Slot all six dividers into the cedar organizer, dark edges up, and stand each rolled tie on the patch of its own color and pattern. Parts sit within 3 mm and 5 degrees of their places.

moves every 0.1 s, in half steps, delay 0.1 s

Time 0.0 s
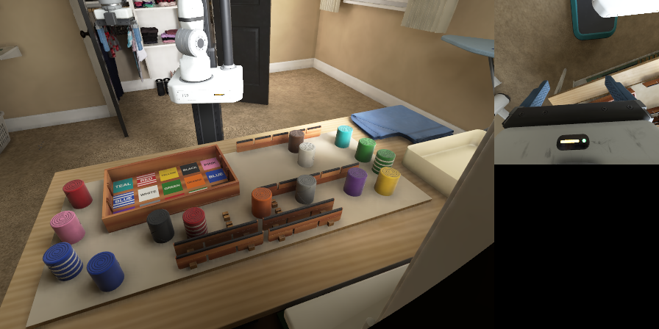C536 R386554508500600500600500502110e440461576

hold
B503500502
B510500508
B519500518
B528501529
B537501540
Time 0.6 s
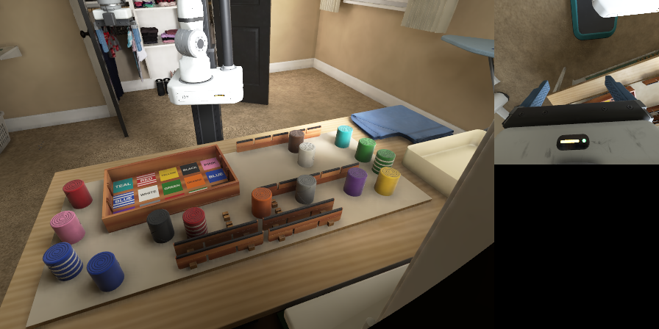C536 R388554502500600500600500503110e441461572

R501500498 B545502549
B551502557
B554503562
R500500500 B555503567
R502500501 B554504568
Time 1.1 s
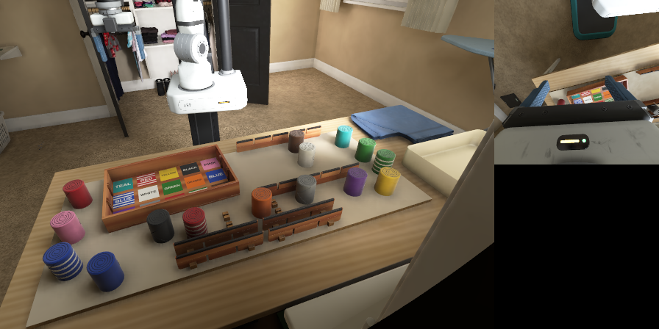C536 R401554473500600500599500515110e444461550

B551505566
B547505561
B541506553
B532506542
B522507527
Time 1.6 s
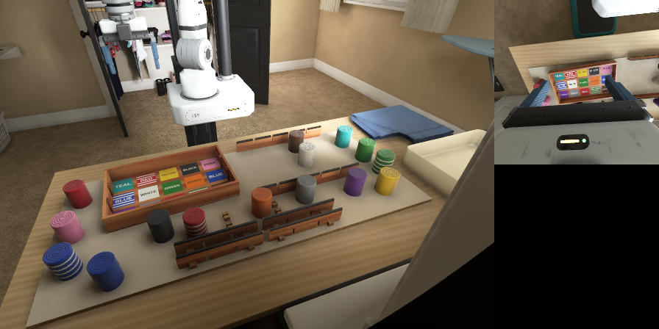C536 R421554443500600500595500533110e450461526

B512508509
R497500501
hold
hold
R500500500
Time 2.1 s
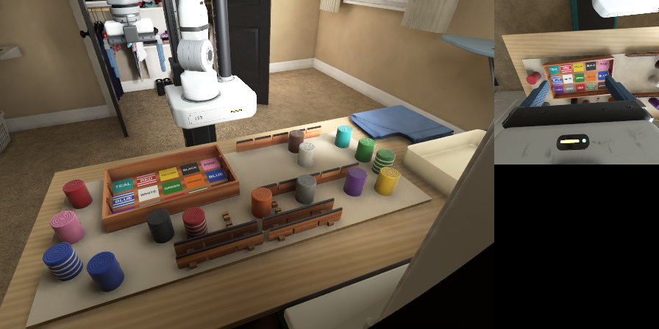C536 R425554438500600500593500536110e452461520

hold
hold
R519508506500492500460 B500500500
R540518511500482500460
R567530520500472500460
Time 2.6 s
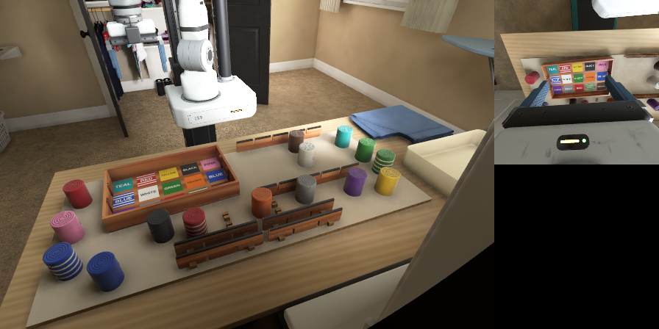C536 R427555439500600500592500539110e452461521

R582536527500466500460
R589540530500462500460
R591542530501460498460
R594542529501460498460
R594542529501460498460
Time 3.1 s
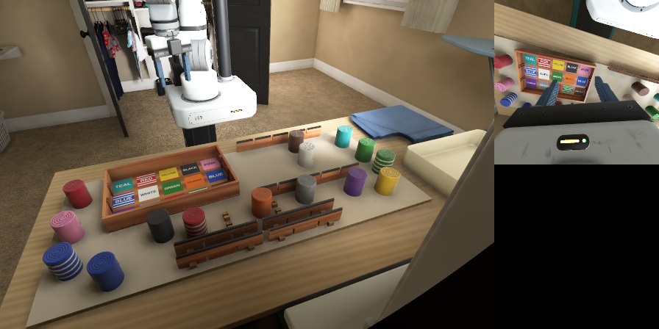C536 R448565445500600500575500566066e451461527

R594542529501462498460
R592542528501462498468
R592542528501460498500
R592542528501460498500
R594542529501460498500
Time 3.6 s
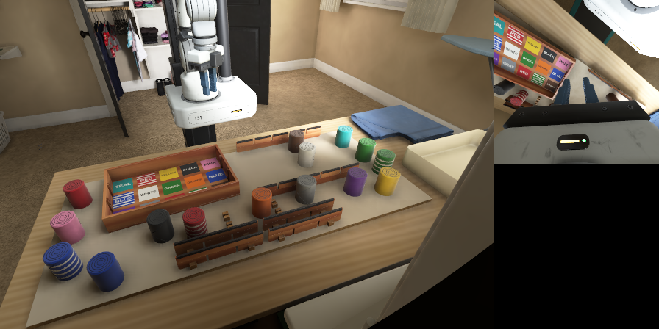C536 R472575452500600501549500587021e448461523

R594542529501460498500
R594542529501460498500
R592542528501462498500
R592542528501462498500
R594544527501460498500
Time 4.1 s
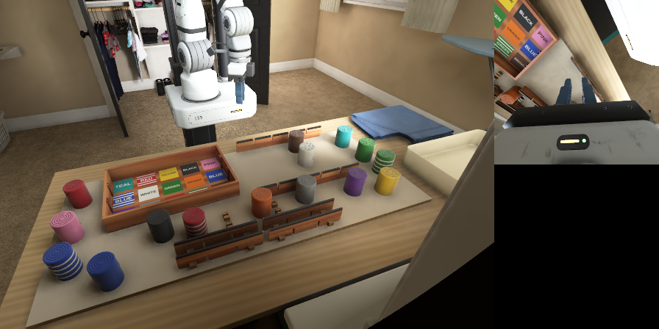C536 R495586459499600501516499599020e454461511

R594548527501460498500
R594554529501462498500
R592562528501462498500
R586570527501464498500
R573580520501470498500
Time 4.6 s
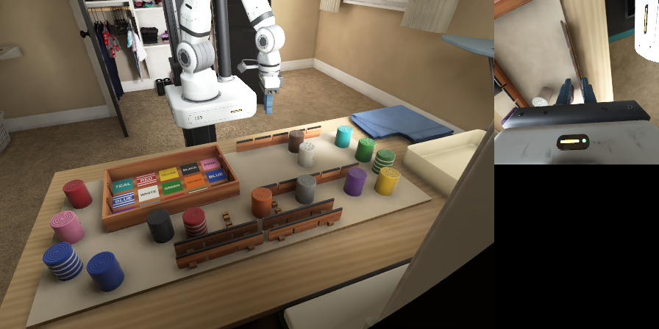C536 R519600467499600501482499598020e473464499

R556584516501476498500
R531576508
R514558503
R503532499
R500512500500498500500
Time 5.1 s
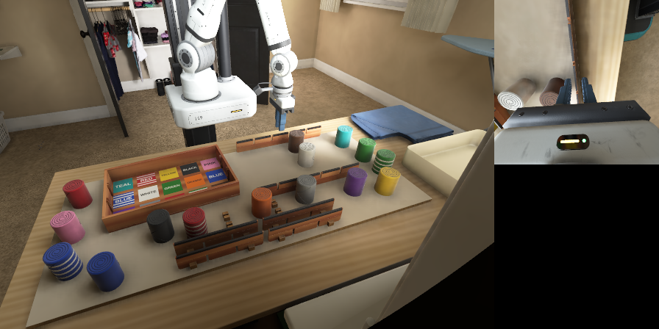C536 R528618469500600501469499595020e494474490

hold
hold
hold
R503516499
R505532497
R507540498
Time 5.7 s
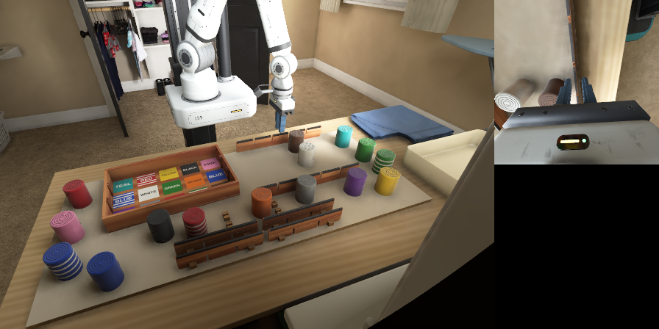C536 R529619469500600501468499595020e496476488

R504536499
R502526501
R500516500500500500480
R500506500
R500502500
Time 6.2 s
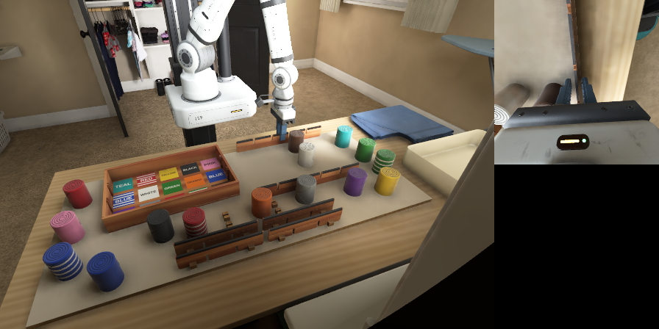C536 R530627469499600501468499595020e503481485

hold
hold
hold
hold
R500480500
R496454499
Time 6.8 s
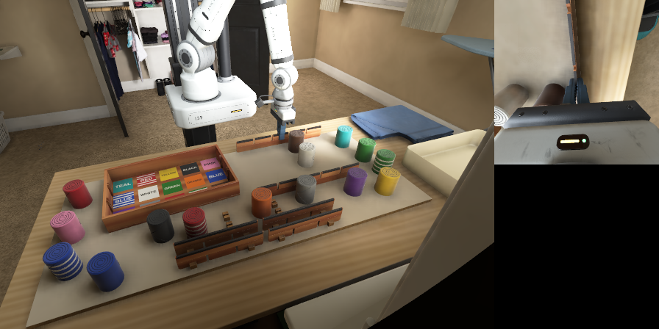C536 R530628469499600501468499595003e503481484

R482426492
R465414480500498500500
R444420466
R426438456
R412458447500498500500
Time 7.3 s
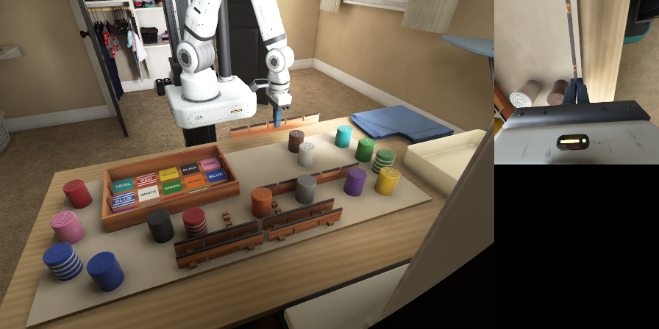C536 R523611465500600501467499594003e487471490

R407470444
R403480442
R403488442498498499500
R403494442
R401498442
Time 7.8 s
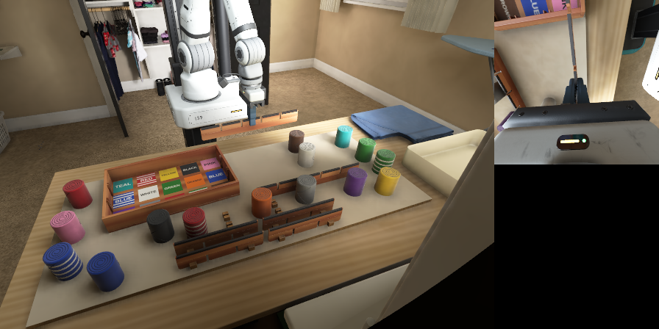C536 R500603452501600501466499594003e469466490

R401500442
R401502442499498502500
R402502440
R402502440500498500500
R401500442500498500500
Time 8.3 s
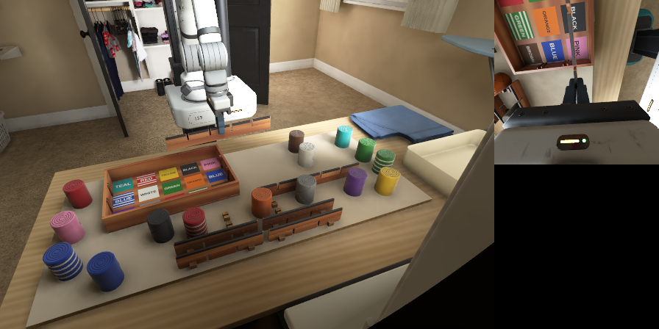C536 R475603437502600501465500594003e460466485

R401502442
R402502440499498502500
R402506440
R406514441500498500500
R414526448
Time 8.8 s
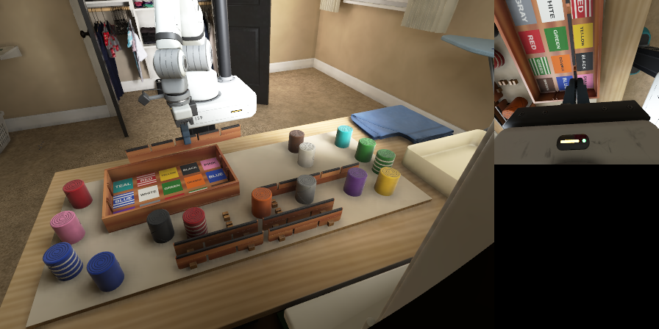C536 R449603423502600501463500593003e450468476

R439538463
R467542478
R488528492
hold
hold
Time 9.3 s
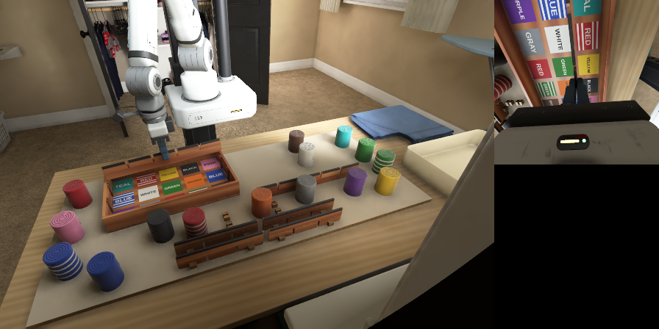C536 R436611415502600502463499593003e443474465

R500500500
hold
hold
hold
R500502500500498500500
R499506497
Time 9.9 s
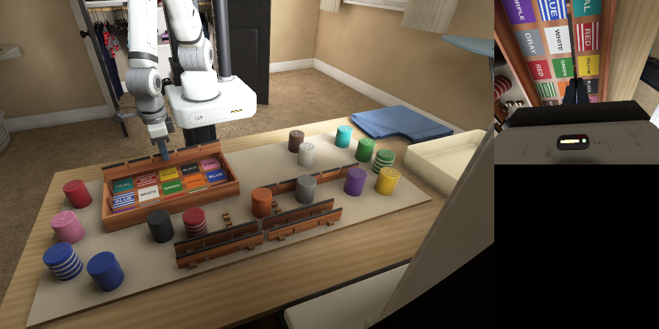C536 R436611415502600501463500593003e443474465

R499510497
R498512499
R500512500
R498510499
R496510499
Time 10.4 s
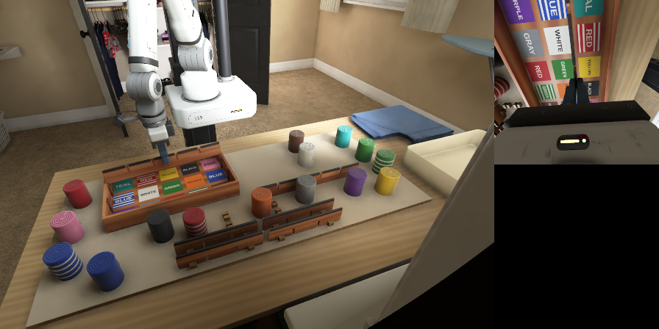C536 R436614415502600501462500593003e442476463

R496510499
R500510500499500502500
R502510501
R502512501499500502500
R502512501497500503500
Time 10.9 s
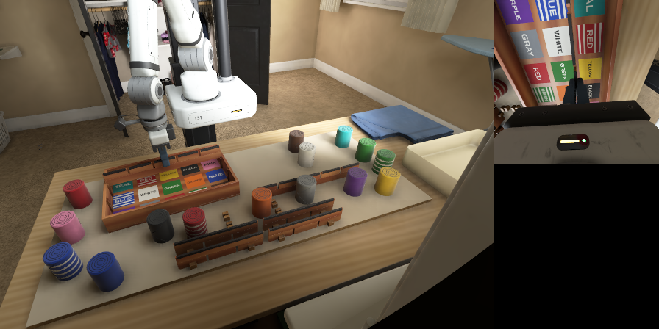C536 R435616415501600501462499593003e442477461

R502512501
R502510501
R500512500
R500512500
R500512500
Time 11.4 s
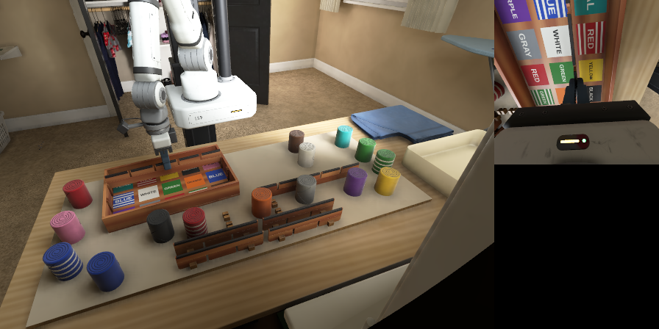C536 R436620415500600500462500593003e443478458

R500512500
R500512500
R500510500
R500510500
R500512500
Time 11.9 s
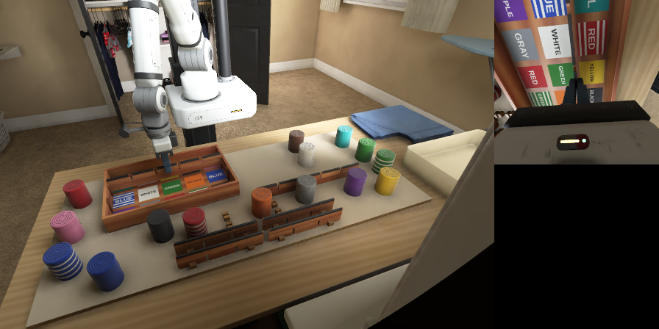C536 R436623415500600500462500593003e442480456

R500512500
R500512500
R499512502
R500510500
R500506500
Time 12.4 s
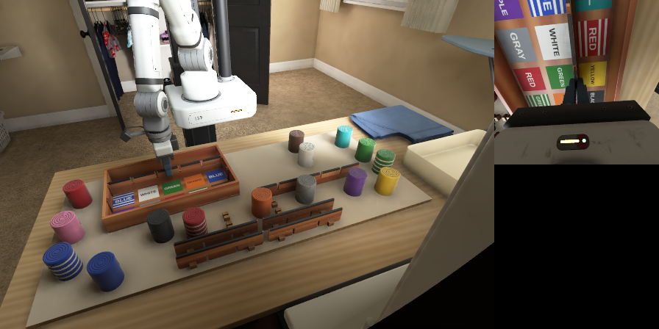C536 R436626415500600500462500593003e442482453

R500502500
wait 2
R500502500502500501517
R500500500
hold
R499496502
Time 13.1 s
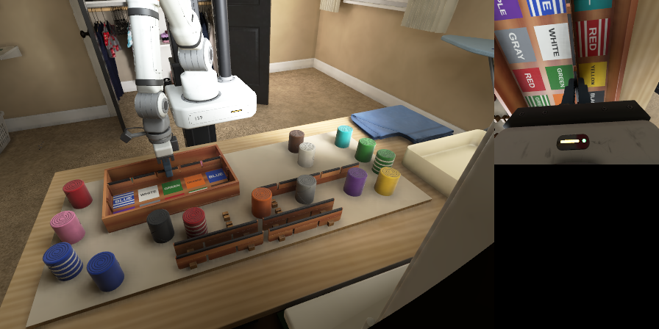C536 R436626415500600501462499593011e442483453

R500476500
R504454499
R526428498
R549418497
R577426496
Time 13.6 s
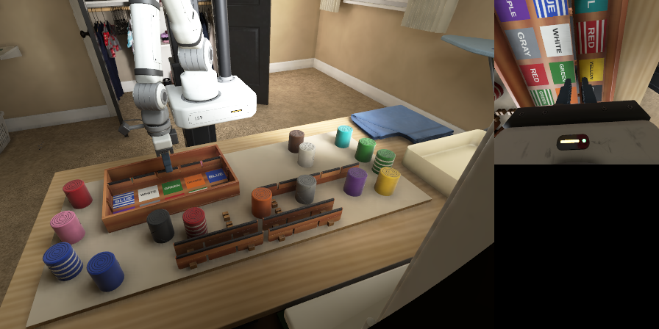C536 R437618415500600500462499593020e444478459

R595444494500502500500
R608464494
R612476493
R616486492501502498500
R617492491
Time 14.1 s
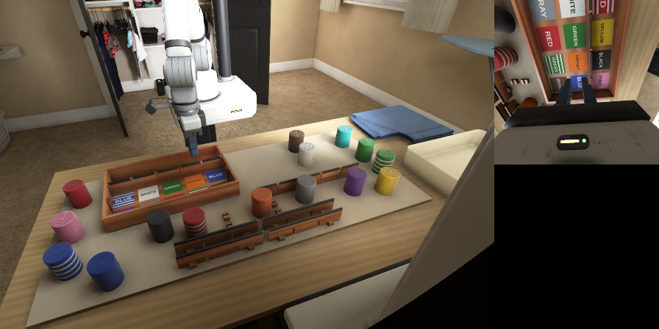C536 R461604413499600500463499593020e456472469

R616498492
R616500492501502498500
R616502492
R616502492
R616500492500502500500
